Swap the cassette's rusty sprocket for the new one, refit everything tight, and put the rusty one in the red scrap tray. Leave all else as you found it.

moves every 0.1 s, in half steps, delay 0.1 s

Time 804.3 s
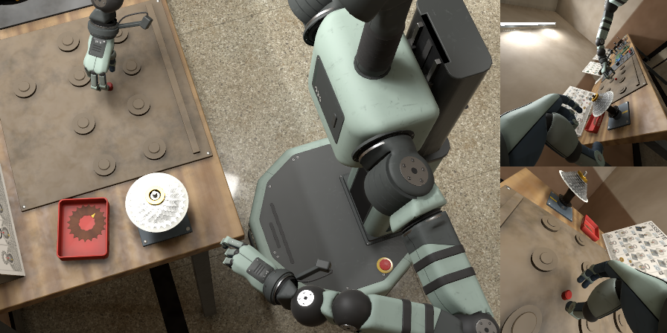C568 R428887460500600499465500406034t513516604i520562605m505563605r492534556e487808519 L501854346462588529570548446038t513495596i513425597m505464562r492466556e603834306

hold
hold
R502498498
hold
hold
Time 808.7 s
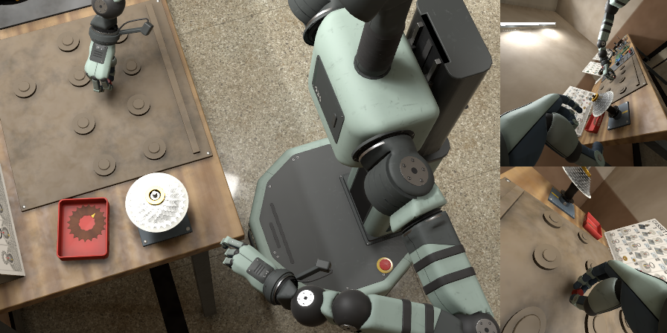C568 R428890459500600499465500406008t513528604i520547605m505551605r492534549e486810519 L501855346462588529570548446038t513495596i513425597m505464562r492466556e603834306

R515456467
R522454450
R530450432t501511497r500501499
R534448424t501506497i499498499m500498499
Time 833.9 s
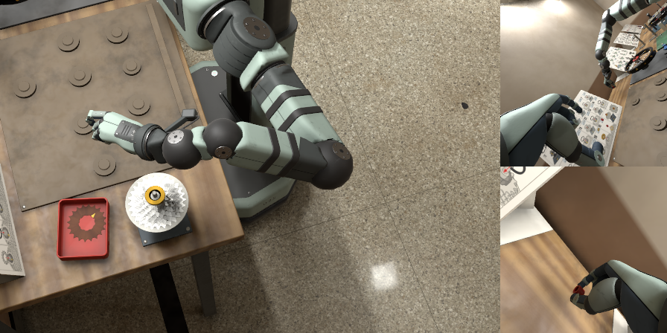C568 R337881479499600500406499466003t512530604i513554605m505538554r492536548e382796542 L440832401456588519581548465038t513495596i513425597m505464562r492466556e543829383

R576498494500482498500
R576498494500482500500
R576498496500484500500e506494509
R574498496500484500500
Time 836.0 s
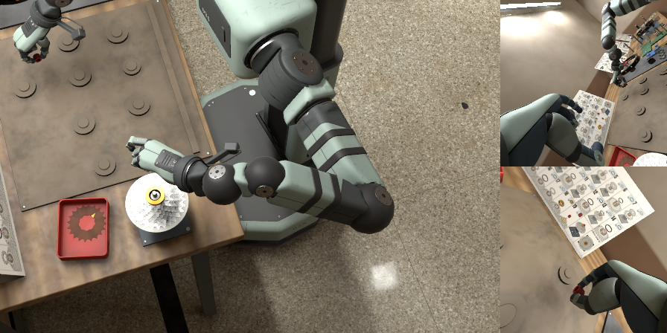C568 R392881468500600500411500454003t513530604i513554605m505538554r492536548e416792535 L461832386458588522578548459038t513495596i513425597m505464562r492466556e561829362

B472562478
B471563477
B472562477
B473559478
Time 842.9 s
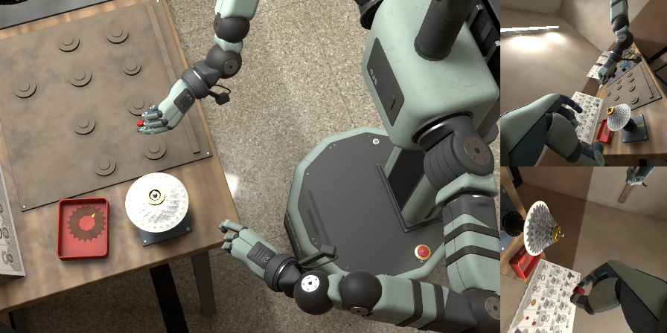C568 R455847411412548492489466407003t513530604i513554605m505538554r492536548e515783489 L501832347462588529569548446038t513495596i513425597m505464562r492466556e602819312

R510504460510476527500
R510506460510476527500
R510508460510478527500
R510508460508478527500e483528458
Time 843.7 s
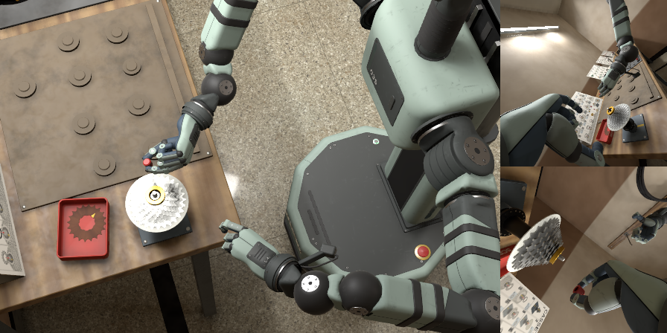C568 R458850391407514466532486406003t513530604i513554605m505538554r492536548e510793471 L501832347463588529569548446038t513495596i513425597m505464562r492466556e602819312

R506508465508480525500
R506506473507484519500
R505506483504490513500
R505500491501494508500
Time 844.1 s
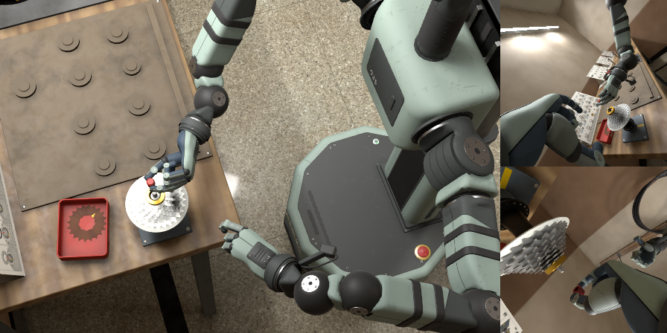C568 R459851383411501454546499411003t513530604i513554605m505538554r492536548e509797465 L501832347463588530569548446038t513495596i513425597m505464562r492466556e602819312

hold
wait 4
R501498504
hold
hold
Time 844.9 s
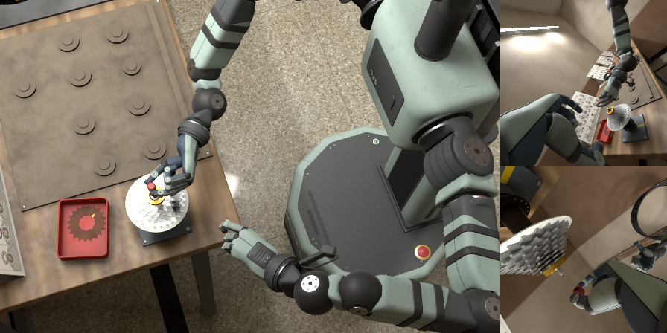C568 R459851382412500453547500412003t513530604i513554605m505538554r492536548e509798465 L501832347462588530569548446038t513495596i513425597m505464562r492466556e602819312

hold
R503508506
R503518506
R501522504
R501520504
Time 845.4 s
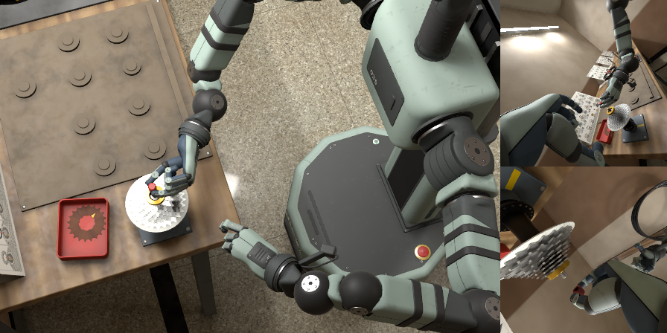C568 R459855382412500453547500412003t513530604i513554605m505538554r492536548e508800464 L501832347462588530569548446038t513495596i513425597m505464562r492466556e602819312

R503520504
R503518504
R503510504
hold
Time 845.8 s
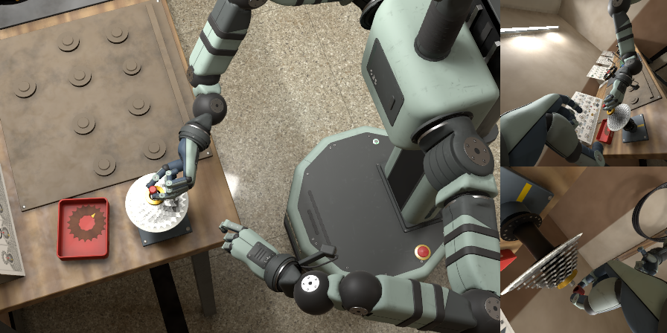C568 R459859383412500453547500412003t513530604i513554605m505538554r492536548e507803464 L501832347463588530569548446038t513495596i513425597m505464562r492466556e602819312

hold
R502502502
R502506502
R501506504
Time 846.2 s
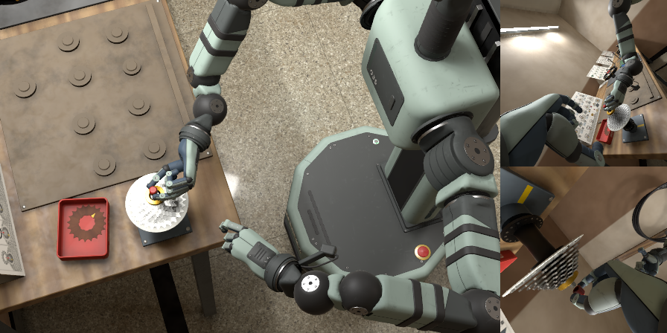C568 R459859383412500453547500412003t513530604i513554605m505538554r492536548e507804463 L501832347462588530569548446038t513495596i513425597m505464562r492466556e602819312

R501504504
R501504504
R502504502
hold
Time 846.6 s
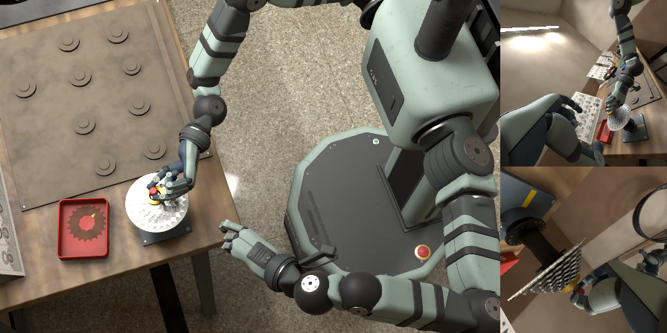C568 R459861383412500453547500412003t513530604i513554605m505538554r492536548e506805463 L501832347462588530569548446038t513495596i513425597m505464562r492466556e602819312

hold
hold
R501500504
R501502504
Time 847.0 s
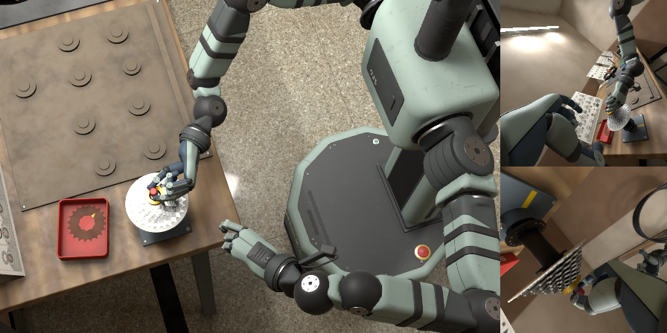C568 R459861383412500453547500412004t513530604i513554605m505538554r492536548e506805463 L501832347462588530569548446038t513495596i513425597m505464562r492466556e602819312

hold
R502502502
hold
hold
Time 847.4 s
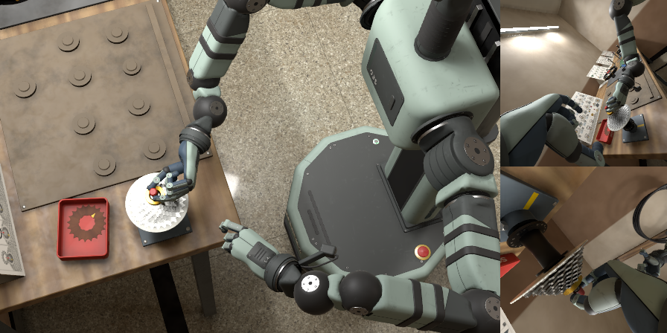C568 R459862383412500453547500412004t513529604i513554605m505538554r492536548e506806463 L501832347462588530569548446038t513495596i513425597m505464562r492466556e602819312

hold
R502500502
R500502502
hold
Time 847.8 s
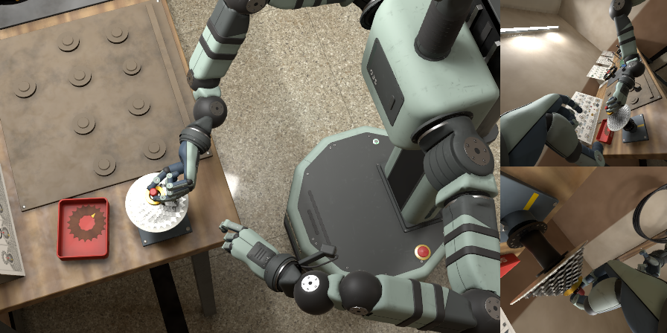C568 R459862383412500453547500412004t513529604i513553605m505538554r492536548e506806463 L501832347462588530569548446038t513495596i513425597m505464562r492466556e602819312

hold
hold
R503500504
hold
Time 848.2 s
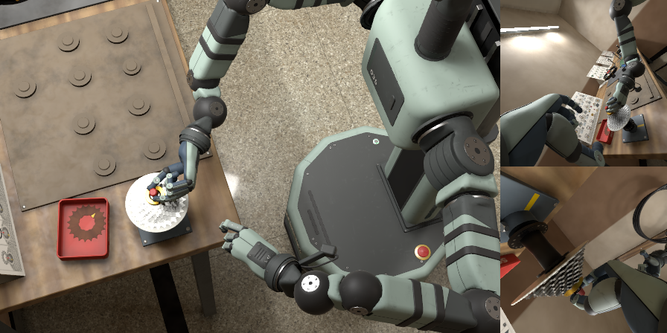C568 R459862383412500453547500412004t512529604i513553605m505538554r492536548e506806463 L501832347462588530569548446038t513495596i513425597m505464562r492466556e602819312

hold
hold
Rt501513496i502487495
Rt502521492i504478491
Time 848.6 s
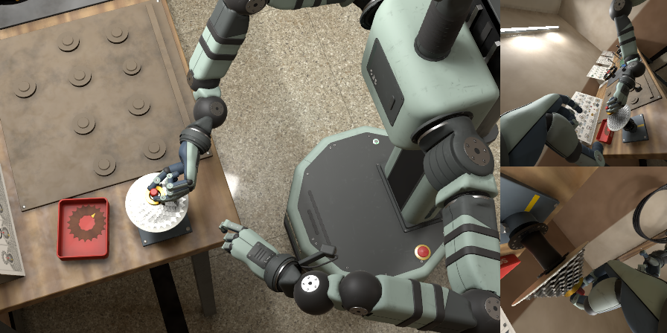C568 R459862383412500453547500412003t513529604i513553605m505538554r492536548e506806463 L501832347463588530569548446038t513495596i513425597m505464562r492466556e602819312

Rt503526489i505474488
Rm500500499r500500499
hold
hold
Rm500500499
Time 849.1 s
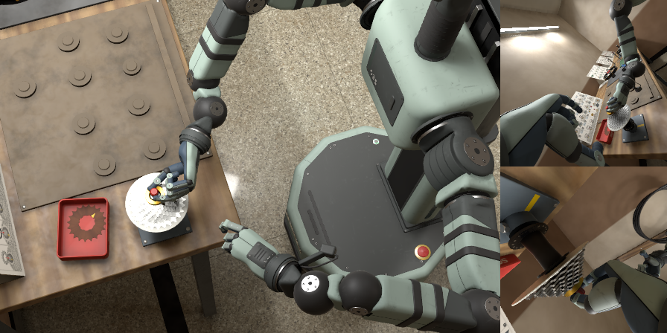C568 R459862383412500453547500412002t513530604i513552604m505538554r492536548e506806463 L501832347462588530569548446038t513495596i513425597m505464562r492466556e602819312

R503500504
R503504504
hold
R502502502
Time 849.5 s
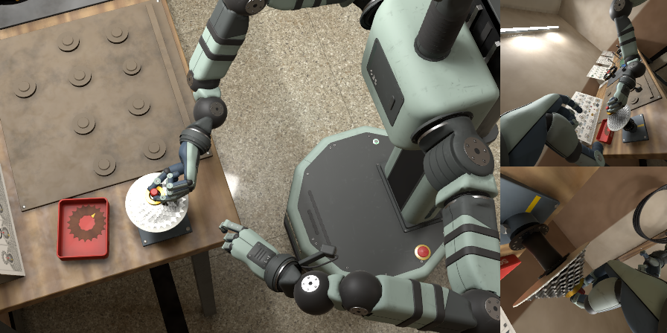C568 R459863383412500453547500412002t512530604i513552604m505538553r492536547e506807463 L501832347462588530569548446038t513495596i513425597m505464562r492466556e602819312

hold
hold
R503502504
hold
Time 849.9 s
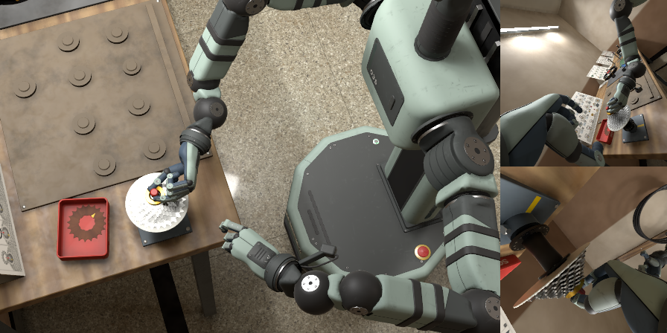C568 R459863383412500453547500412002t512530604i513552604m505538553r492536547e506807463 L501832347462588529569548446038t513495596i513425597m505464562r492466556e602819312

R503504504
R503506504
hold
hold
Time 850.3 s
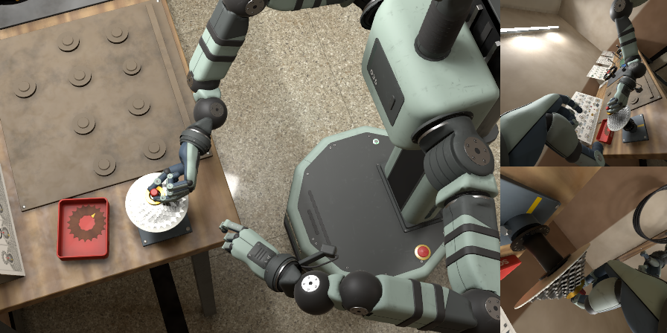C568 R459863383412499453547500412002t511530604i513552604m505538553r492536547e505808463 L501832347462588530569548446038t513495596i513425597m505464562r492466556e602819312

R503502504t506526488
R503500504
hold
R503500504
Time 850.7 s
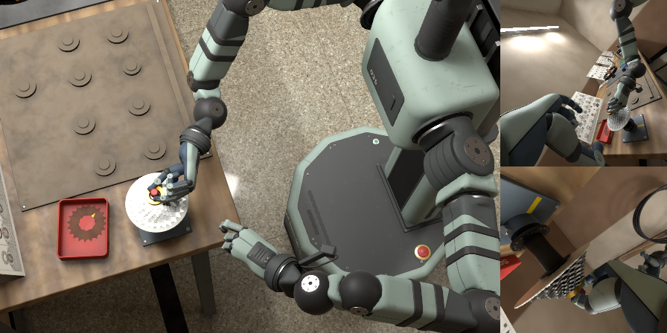C568 R459863383412500453547500412002t511530604i513552604m505538553r492536547e505807463 L501832347462588530569548446038t513495596i513425597m505464562r492466556e602819312

hold
hold
Rt504520492i504481492
Rt501507498i501493498
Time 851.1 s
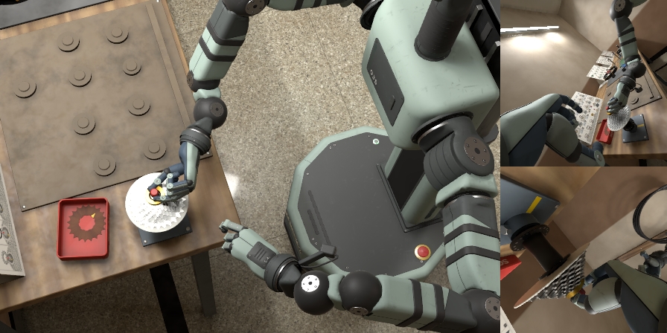C568 R459863383412500453547500412002t512530604i514552605m505538553r492536547e506807463 L501832347462588530569548446038t513495596i513425597m505464562r492466556e602819312

Rt500499500i499500500
Ri496501500
Rt500499500
Ri499501500
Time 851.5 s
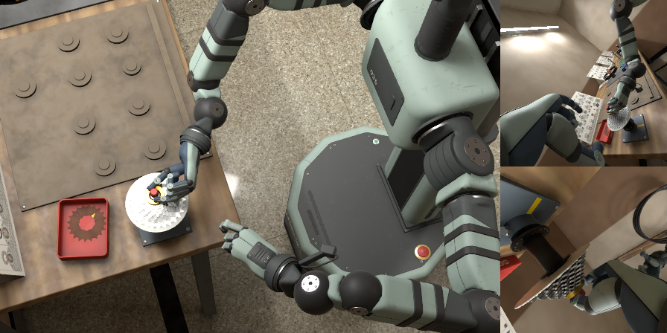C568 R459863383412500453547500412005t511528605i513554605m505538553r492536547e506807463 L501832347462588530569548446038t513495596i513425597m505464562r492466556e602819312

Rt501498500i500503500
Rt501491500i500508500m500499502r500499502
Rt501490500i500508500m500499504r500499504
Ri500505500m500499507r500498505
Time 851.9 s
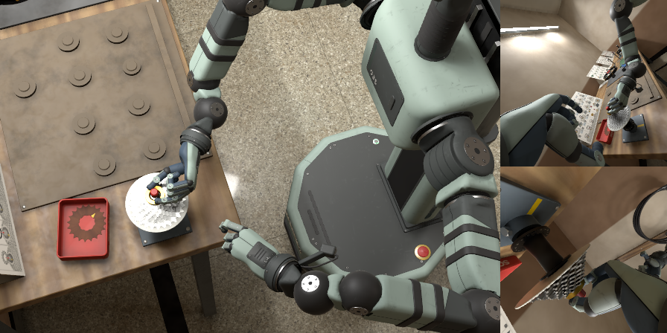C568 R460863383412500453547500412015t512521605i513561605m505537554r492535549e506807463 L501832347462588530569548446038t513495596i513425597m505464562r492466556e602819312

Rm500499506r500499505
Ri500499500m500500505r500499504
Ri500498500r500500503
Rm500501502
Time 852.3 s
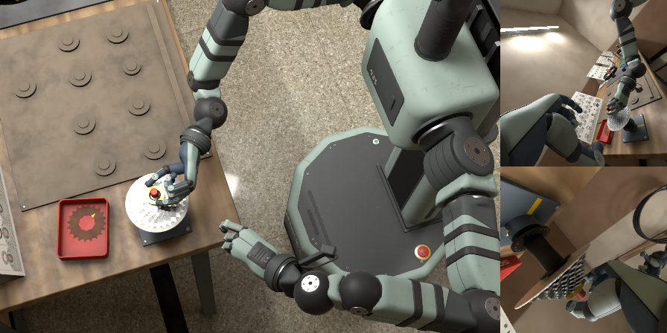C568 R459863383412500453547500412019t512518605i513561605m505536561r492534554e506807463 L501832347462588530569548446038t513495596i513425597m505464562r492466556e602819312

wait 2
R500484502
R500470502t501502500i500499500
R502466502t501505500i500496500
R503468504501502496500t500505500e508472513
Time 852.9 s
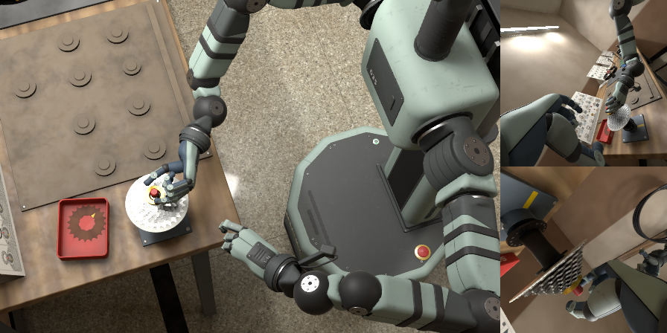C568 R459859383412500453547500412018t512518605i513560605m505537562r492534555e507803463 L501832347462588530569548446038t513495596i513425597m505464562r492466556e602819312

R503472504505506481500t500505500i500496500
R502474500507508466500t500505500i500496500
R502472498511512456500t500504500i500496500
R502468500514514447500t500504500i500496500
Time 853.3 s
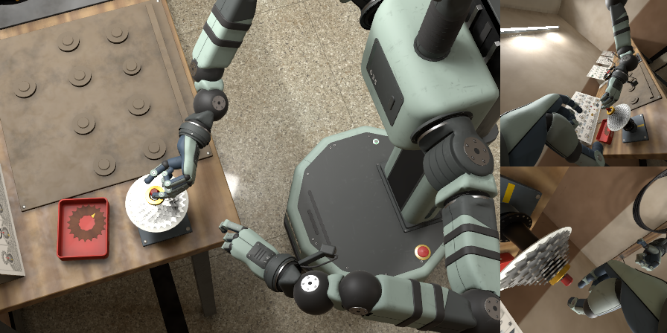C568 R459854382411517457543495410009t513524605i513555605m505537562r492534555e512791467 L501832347463588530569548446038t513495596i513425597m505464562r492466556e602819312

R500466500513518441500t500505500i500496500
R498468502514518439500t500505500i500496500
R496474501514518439500t500505500i500495500
R496484501513518441500t500505500i501495500
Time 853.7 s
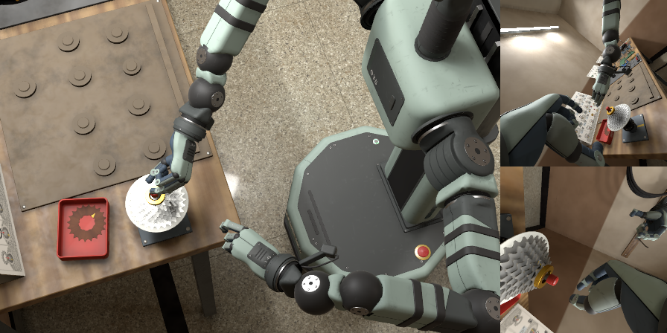C568 R460848382424558471528489405001t513530605i513551605m505537562r492534555e519782469 L501832347462588530569548446038t513495596i513425597m505464562r492466556e602819312

R498492500513518441500t500505500i501495500
R498496500513516441500t500505500i501495500
R496498501513516441500i501495500
R496502501513516441500t500505498i500495498
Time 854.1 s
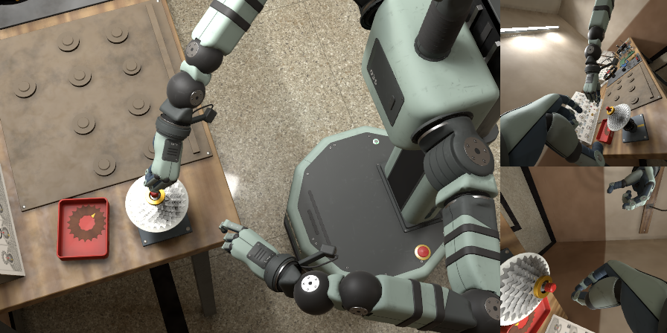C568 R459848382454588486510490401000t513535605i514546606m505537562r492534555e517785466 L501832347462588529569548446038t513495596i513425597m505464562r492466556e602819312

R496502501513516443500t500510496i501490496m500500498r500500498
R496504501512514447500t500507498i500494498m500500497
R498508502508510462500t500505499i500498499r500500497
R501512504506506477500t500503499i501500500m500500499r500500499
